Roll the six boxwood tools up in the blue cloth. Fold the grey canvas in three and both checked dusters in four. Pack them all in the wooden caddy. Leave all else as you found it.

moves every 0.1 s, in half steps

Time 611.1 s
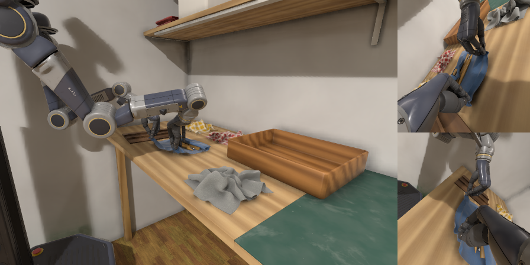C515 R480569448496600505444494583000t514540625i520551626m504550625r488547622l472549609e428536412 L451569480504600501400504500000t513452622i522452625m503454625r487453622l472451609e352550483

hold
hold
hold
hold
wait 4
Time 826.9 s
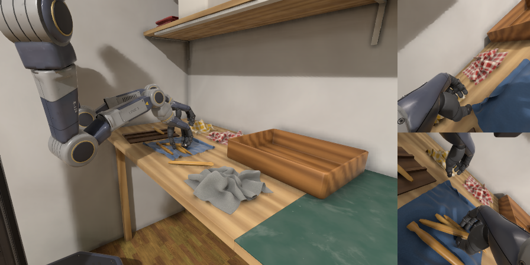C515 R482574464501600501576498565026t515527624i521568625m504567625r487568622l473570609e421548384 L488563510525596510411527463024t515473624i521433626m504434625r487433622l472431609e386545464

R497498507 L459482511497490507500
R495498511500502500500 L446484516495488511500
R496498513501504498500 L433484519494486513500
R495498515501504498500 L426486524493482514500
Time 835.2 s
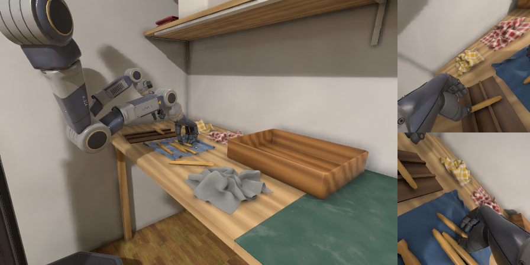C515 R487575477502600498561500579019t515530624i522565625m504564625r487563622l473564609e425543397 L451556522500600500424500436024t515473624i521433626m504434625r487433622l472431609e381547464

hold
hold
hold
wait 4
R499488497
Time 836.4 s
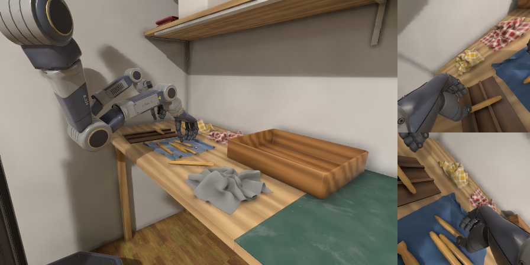C515 R487569477502600499561500579019t515530624i522564625m504564625r487565622l473567609e425542399 L451556522500600500424500436024t515473624i521433626m504434625r487433622l472431609e381547464

R500486496
R501494494500496500500
R502498492500492500500
R504500487500490500500
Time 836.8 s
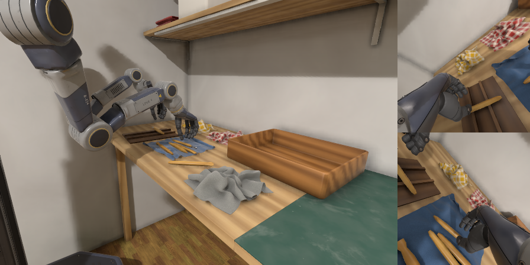C515 R488568476502600499559500581019t515530624i522564625m504564625r487565622l473567609e426542399 L451556522500600500424500436024t515473624i521433626m504434625r487433622l472431609e381547464

R504498482500486500500
R507500477499480502500
R510500474499478502500
R511500472500476500500
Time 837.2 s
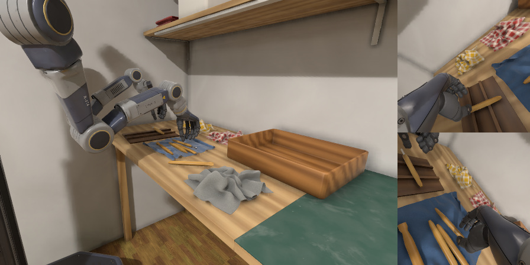C515 R489568471502600498547501588019t515530624i522564625m504564625r487565622l473567609e428543397 L451556522500600500424500436024t515473624i521433626m504434625r487433622l472431609e381547464

R510500469500472500500
R512500466497470501500
R512498466497468501500
R513498464499466502500
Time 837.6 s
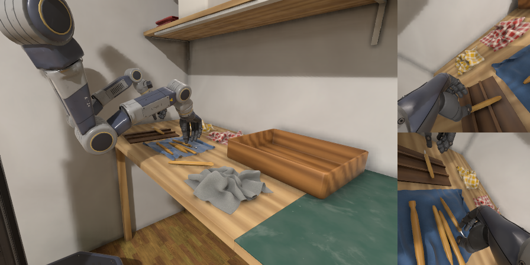C515 R492568465502600497526502597019t515530624i522564625m504564625r487565622l473567609e431543395 L451556522500600500424500436024t515473624i521433626m504434625r487433622l472431609e381547464

R514500462499466502500e521494508
R514500462497466501500e522492510
R514500462497464501500
R514500462497464501500
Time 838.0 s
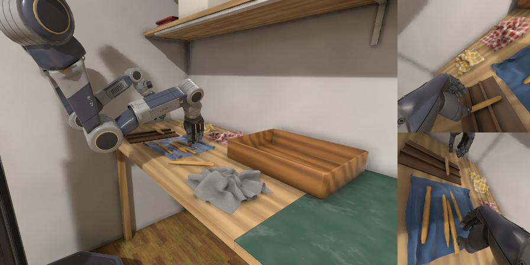C515 R495568457502600497499503600019t515530624i522564625m504564625r487565622l473567609e436542396 L451556522500600500424500436024t515473624i521433626m504434625r487433622l472431609e381547464

R514500462497464501500
R514500462497466501500
R514500462499468502500
R511500463497468501500
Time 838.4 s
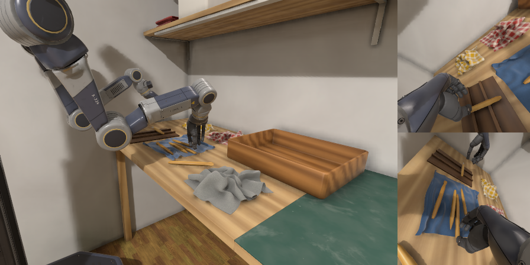C515 R498568449502600496476505597019t515530624i522564625m504564625r487565622l473567609e443540397 L451556522500600500424500436024t515473624i521433626m504434625r487433622l472431609e381547464

R511500468498470499500
R510500469498472499500
R510500471497474501500
R508500475497476501500
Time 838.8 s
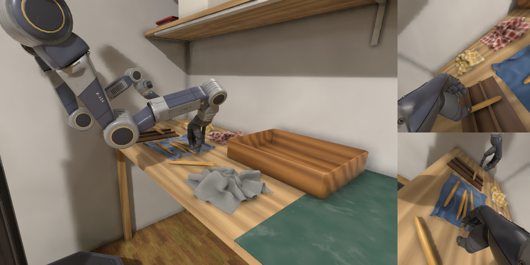C515 R501569442503600495453506588019t515530624i522564625m504564625r487565622l473567609e449539397 L451556522500600500424500436024t515473624i521433626m504434625r487433622l472431609e381547464

R506500478498480499500
R506498483500484500500
R504498487500488500500
R502498492
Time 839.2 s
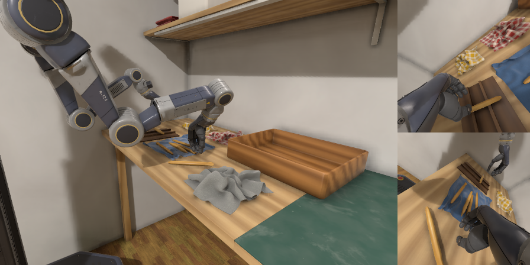C515 R503569438504600495442507581019t515530624i522564625m504564625r487565622l473567609e452537396 L451556522500600500424500436024t515473624i521433626m504434625r487433622l472431609e381547464

hold
hold
hold
R497508501
R497514501
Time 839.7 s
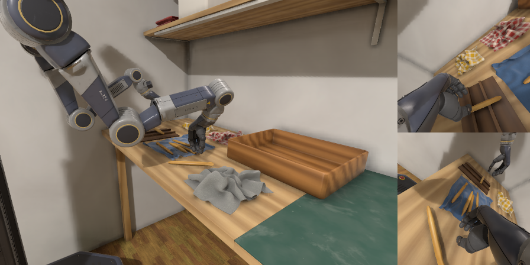C515 R503569438504600495441507581019t515530624i522564625m504564625r487565622l473567609e452537396 L451556522500600500424500436024t515473624i521433626m504434625r487433622l472431609e381547464

R495518502
R494520504
R496518505
R496512505
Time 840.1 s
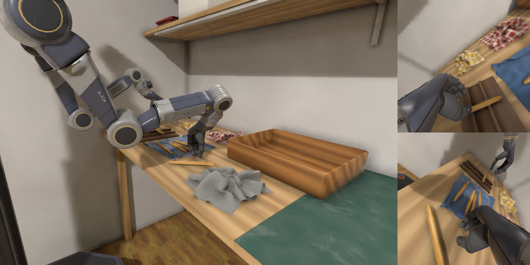C515 R502573439504600494442507581019t515530624i522564625m504564625r487565622l473567609e451538395 L451556522500600500424500436024t515473624i521433626m504434625r487433622l472431609e381547464

R494504508
R491500509
R490498511
R488498512
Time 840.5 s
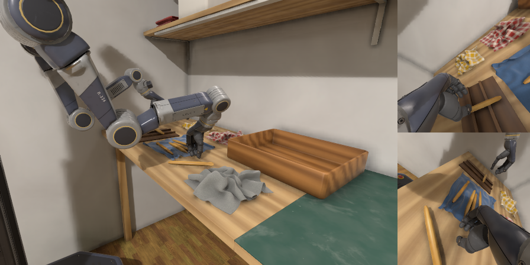C515 R501574441504600495441507581019t515530624i522564625m504564625r487565622l473567609e450539396 L451556522500600500424500436024t515473624i521433626m504434625r487433622l472431609e381547464

R488498512
R488500512
R490500511
R492500507
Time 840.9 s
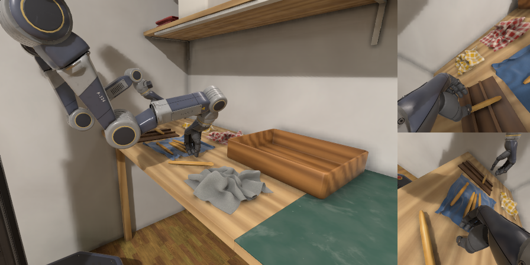C515 R498574444504600495441507581019t515530624i522564625m504564625r487565622l473567609e449539396 L451556522500600500424500436024t515473624i521433626m504434625r487433622l472431609e381547464

R496498503
hold
hold
hold
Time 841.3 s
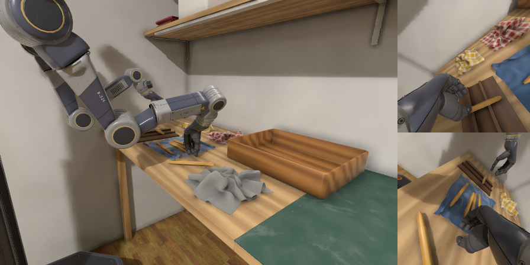C515 R498574444504600495441507581019t515530624i522564625m504564625r487565622l473567609e449539396 L451556522500600500424500436024t515473624i521433626m504434625r487433622l472431609e381547464

hold
R495500502
R493500505
R492498507
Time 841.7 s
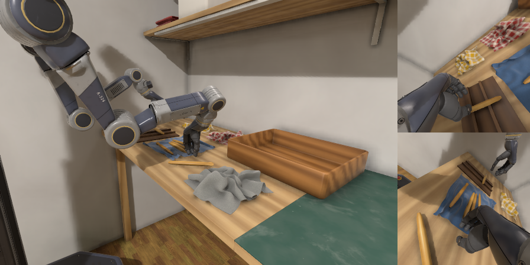C515 R498575445504600495442507581019t515530624i522564625m504564625r487565622l473567609e448539396 L451556522500600500424500436024t515473624i521433626m504434625r487433622l472431609e381547464

R491498509e495496511
R488498510
R488500512
R488500510
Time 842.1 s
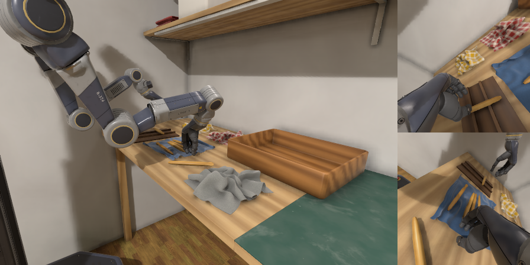C515 R496574447504600495441507581019t515530624i522564625m504564625r487565622l473567609e447539398 L451555522500600500424500436024t515473624i521433626m504434625r487433622l472431609e381546464

R491498509
R492498507
R493500505
hold
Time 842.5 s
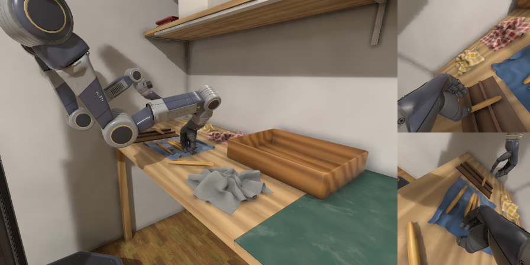C515 R494574449504600494441507581019t515530624i522564625m504564625r487565622l473567609e446539398 L451556522500600500424500436024t515473624i521433626m504434625r487433622l472431609e381546464

hold
R498498499
hold
hold
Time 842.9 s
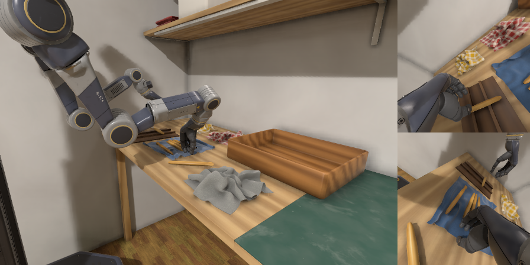C515 R494574450504600495441507581019t515530624i522564625m504564625r487565622l473567609e446539398 L451556522500600500424500436024t515473624i521433626m504434625r487433622l472431609e381546464

hold
R503488495
R504476491
R505472489
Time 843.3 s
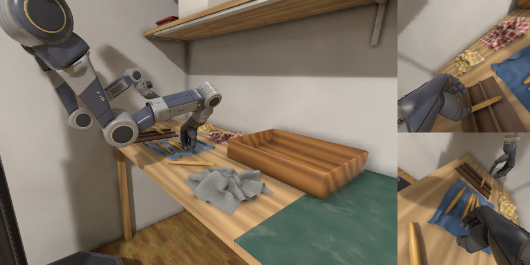C515 R495571449504600495441507581019t515530624i522564625m504564625r487565622l473567609e446538398 L451556522500600500424500436024t515473624i521433626m504434625r487433622l472431609e381546464

R504476491
R503484495
hold
hold
hold
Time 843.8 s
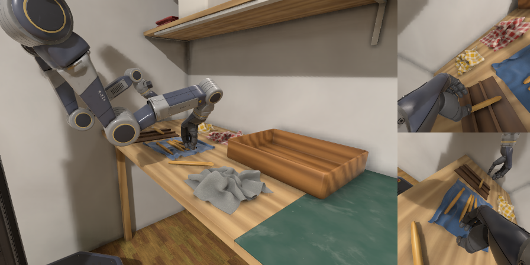C515 R495569448504600495441507581019t515530624i522564625m504564625r487565622l473567609e447538399 L451556522500600500424500436024t515473624i521433626m504434625r487433622l472431609e381546464

R496500518502498501500t500492500i499508500m500508500r500507500l500508500 L499502497500502500500
R493500541t500489500i499511500m500510500r500510500l500510500 L499508493502504501500
R491498560504496502500 L498512490502506501500
R490498571505494504500 L499514488502508501500
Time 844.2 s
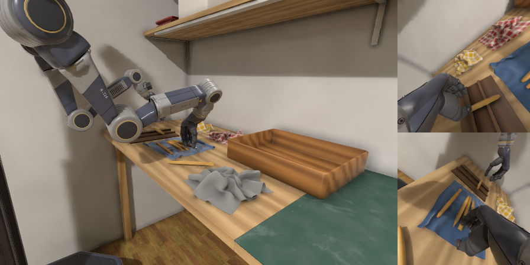C515 R494569456503600496440505580038t514521624i521573625m504573625r487574622l473576609e449535402 L451557521499600500422500438024t515473624i521433626m504434625r487433622l472431609e380547463

R488498574505494504500 L499514488502508501500
R490498575505496503500 L499516488502508501500
R491498569505496503500 L499516488502506501500
R491498560505496503500 L499518488500506500500
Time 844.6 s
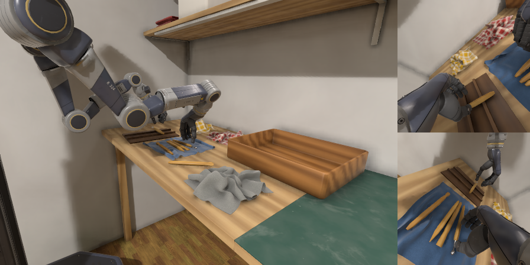C515 R493569471500600499437501578040t514519624i521575625m504574625r487575622l473576609e452528410 L451560519499600502419500442024t515473624i521433626m504434625r487433622l472431609e378548461

R493498546 L500516491500506500500
R495500529504498500500 L498516495
R497506512 L499516497
R499512502502500501500 L499516497
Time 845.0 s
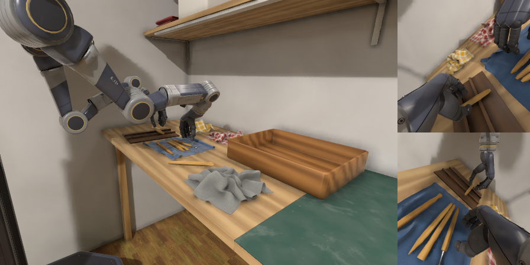C515 R491570480499600501435499576040t514519624i521575625m504574625r487575622l473576609e454524413 L451565518498600502417500444024t515473624i521433626m504434625r487433622l472431609e376548460

R499516497 L499516497
R499520497 L499518497
R497518496 L499516497
R497514496 L498512499
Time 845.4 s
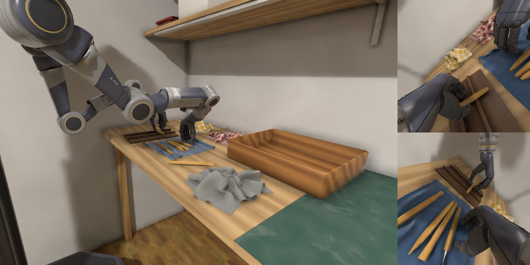C515 R491573480499600501435498576040t514519624i521575625m504574625r487575622l473576609e454525412 L451569518499600502417500444024t515473624i521433626m504434625r487433622l472431609e374549459

R497508496500502500500 L498506499
R496502494500504500500 L498504499
R493498492500508500500 L501504498
R488498492500510500500t501500500 L501504498
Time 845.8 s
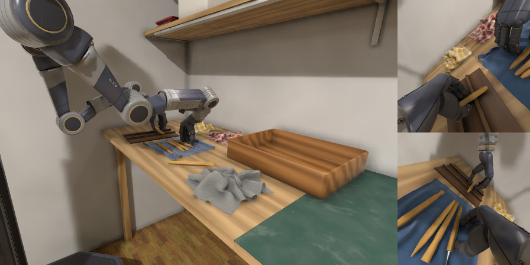C515 R491575479499600501438498579040t514519624i521575625m504574625r487575622l473576609e453527411 L451571518499600502417500444024t515473624i521433626m504434625r487433622l472431609e374549458

R486498491500510500500 L499502497
R487498489500512500500 L498502499
R487500489500512500500 L498502499
R489498490500512500500
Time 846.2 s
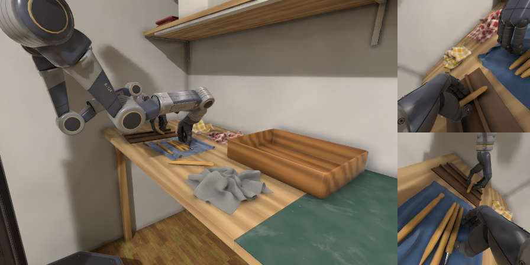C515 R488575478499600501445498584040t515519624i521575625m504574625r487575622l473576609e448531408 L451571518499600502417500444024t515473624i521433626m504434625r487433622l472431609e374549458

R493498492500510500500 L499500497
R494500495500506500500e485506499 L499500497
R495500496500504500500
hold
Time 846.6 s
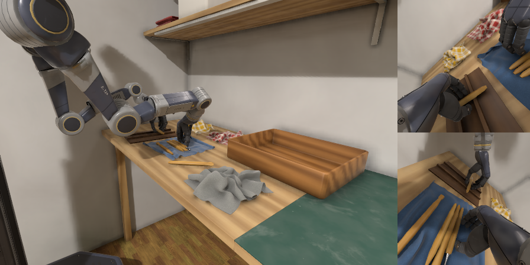C515 R487575477499600502450498587040t515519624i521575625m504574625r487575622l473576609e445533408 L451572518499600502417500444024t515473624i521433626m504434625r487433622l472431609e374549458

R499498497
hold
hold
Lt500495500i500506500m500505500r500505500l500505500
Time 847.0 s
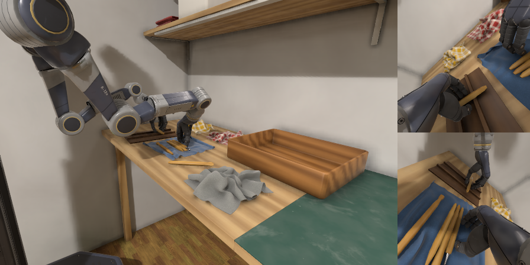C515 R487575476499600501450498587040t515519624i521575625m504574625r487575622l473576609e445533408 L451572518499600502417500444024t515473624i521433626m504434625r487433622l472431609e374549458

hold
L500500500t500495500i500506500m500505500r500505500l500505500
Lt500495500i500506500m500505500r500505500l500506500
Lt500496500i500506500m500505500r500505500l500506500
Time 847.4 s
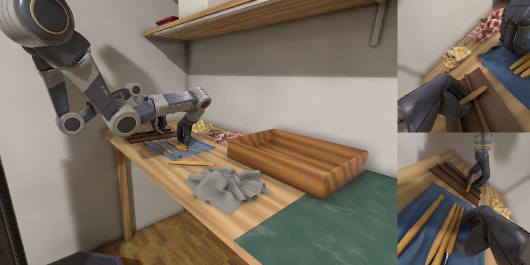C515 R487575476499600501450498587040t515519624i521575625m504574625r487575622l473576609e445533408 L451572518499600502417500444012t515467625i521440626m504440625r487439622l472437609e374549458

Lt499500500i500507500m500505500r500505500l500506500
L499498497t500495498i500504498m500501499r500507500l501506500
Lt501483494i500508496m500502498r500505500
Lt503471489i499511495m501504498r500503499
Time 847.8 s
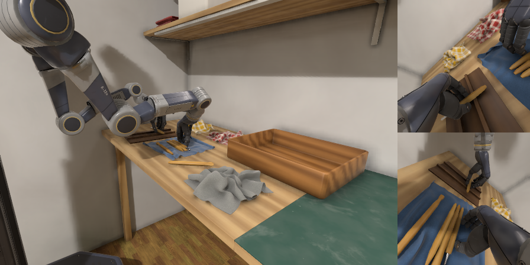C515 R487575476499600501450498587040t515519624i521575625m504574625r487575622l473576609e445533408 L451572518499600502417500444010t515467624i521443626m504443625r487445623l473445610e374549458

Lt503470487i499515494m501506497r501504498
Lr501505498
Lt502473489i499519493m500507497r501504498
Lt501474489i499519492
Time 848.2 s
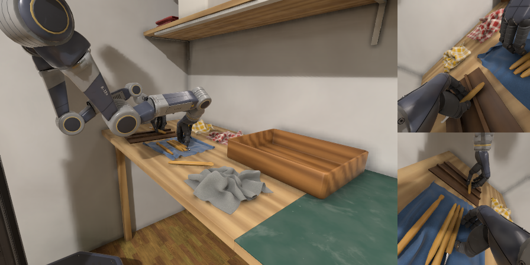C515 R487575477499600501450498587040t515519624i521575625m504574625r487575622l473576609e445533408 L451572518499600502417500444007t517464624i521441626m504443625r487445622l473446609e374549458

hold
L500500500
hold
hold
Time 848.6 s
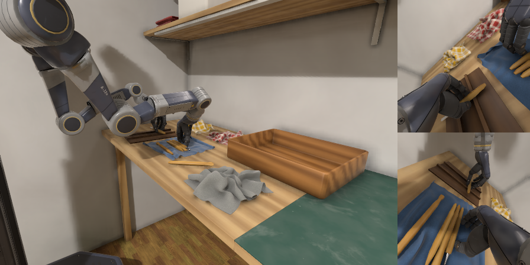C515 R487575476499600501450498587040t515519624i521575625m504574625r487575622l473576609e445533408 L451572518499600502417500444007t517465624i523443626m504443625r488444622l473446609e374549458

hold
hold
hold
R500492500 L499492497
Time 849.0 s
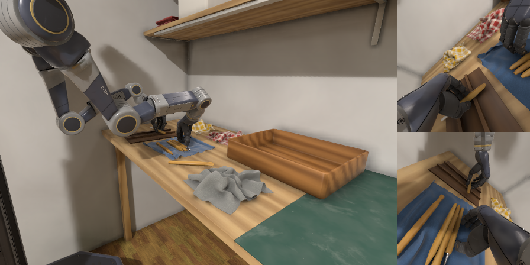C515 R487575476499600501450498587040t515519624i521575625m504574625r487575622l473576609e445533408 L451572518499600502417500444007t517465624i523443626m504443625r488444622l473446609e374549458

R502484501 L499486497
R504476502 L499480497
R504474502 L498478499
R502474501 L500480500
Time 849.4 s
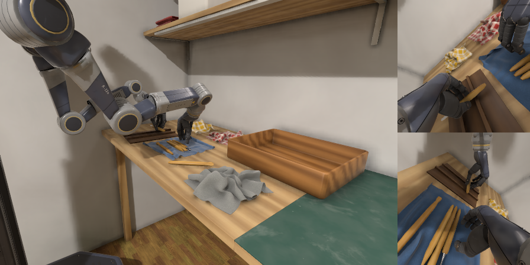C515 R487571477499600501450498587040t515519624i521575625m504574625r487575622l473576609e446532409 L451569518499600502417500444007t517465624i523443626m504443625r488444622l473446609e375549459

R501478498t500504500i500495500m500496500r500496500l500496500 L499484497
R503480488500504500500t500505500m500495500r500495500l500495500 L501488494
R503482475500508500500t500505500i500495500m500495500r500495500l500495500 L503492493
R506486456500516500500t500502500i500498500m500499500 L506494487
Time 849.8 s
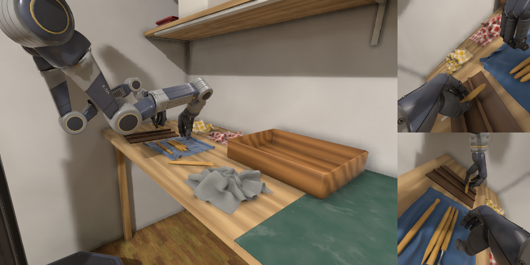C515 R488567476499600501452499588033t515523624i521570625m504570625r487571622l473573609e445533408 L451566517499600502417500444007t517465624i523443626m504443625r488444622l473446609e376549460

R506486441500522500500t500509498i500495499m500498499 L509496482
R510486425500528500500t500502500i500498500m500499500 L511496477
R513486413500532500500t500507498i500496499m500497499 L515494474
R515486405498534499500t500497501i500502500m500500501 L516494472
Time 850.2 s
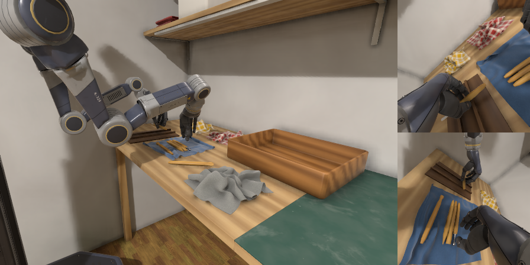C515 R491563459500600502472498596024t515528624i520566625m504568625r487569622l473571609e440540400 L454565513499600502417500444007t517465624i523443626m504443625r488444622l473446609e376549459

R514488402497536501500 L516496472
R516490403497536501500e475520461 L514498471
R514490407497536501500e477516464 L513498473t500473488
R511490414497532501500e481516466 L514496476
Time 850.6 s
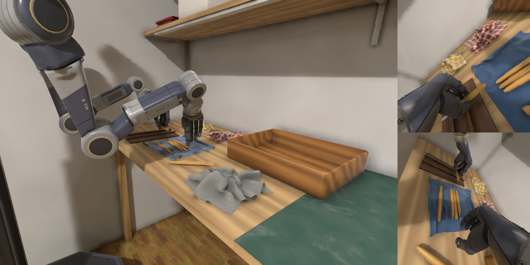C515 R494561438500600501500499600028t515526624i521568625m504568626r487569622l473571609e434545390 L458565507499600502417500444007t517465624i523443626m504443625r488444622l473446609e376548458

R512492421500528500500e485514471 L513498477
R510494438500524500500 L509498482
R507496454497518501500 L507498486
R503496475
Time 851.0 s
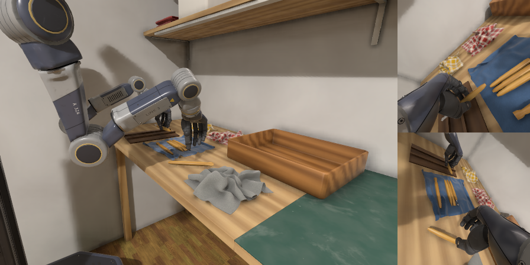C515 R496559425500600501517499599028t515526624i521568625m504568626r487569622l473571609e432547384 L460564503499600502417500444007t517465624i523443626m504443625r488444622l473446609e377549458

R499498493500502500500
L498498499
hold
L500498496
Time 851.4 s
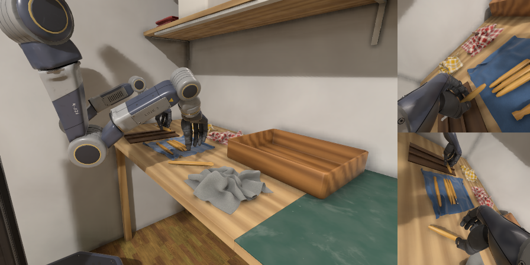C515 R496559423500600500519500598028t515526624i521568625m504568626r487569622l473571609e431548384 L460564503499600502417500444007t517465624i523443626m504443625r488444622l473446609e377549458

L513500477502502501500
L530502457
L543504439
L549504426500502500500
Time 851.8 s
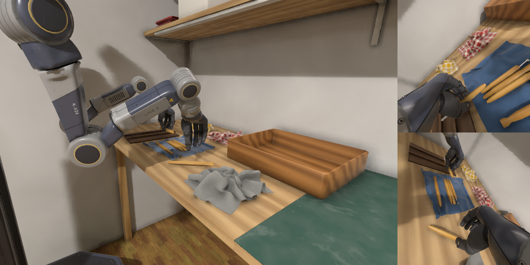C515 R496559423500600500519500598028t515526624i521568625m504568626r487569622l473571609e431548384 L466565494498600503416500445007t517465624i523443626m504443625r488444622l473446609e379548458

L555506420502504501500
L555506420502504501500t499473488i496518492r501505498
L550506424
L545504435500502500500
